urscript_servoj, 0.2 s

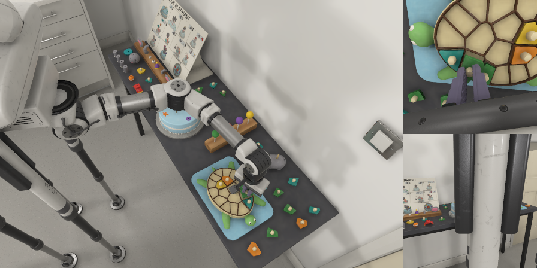R joints -18 86 92 78 94 87 78, 802 -220 851, 0 0 -100, -66 75 0, 11. Torso joints 641. Base. Camera 567 -597 1828, 9 56 -83, 99 -16 0
servoj([-0.3084, 1.4945, 1.6000, 1.3531, 1.6326, 1.5240, 1.3697])
rq_move(230)
set_torso([0.641])
set_base([0.000, 0.000, 0.0000])

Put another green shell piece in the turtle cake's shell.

servoj([-0.3113, 1.4828, 1.6100, 1.3588, 1.6422, 1.5122, 1.3649])
rq_move(255)
set_base([0.000, 0.000, 0.0001])
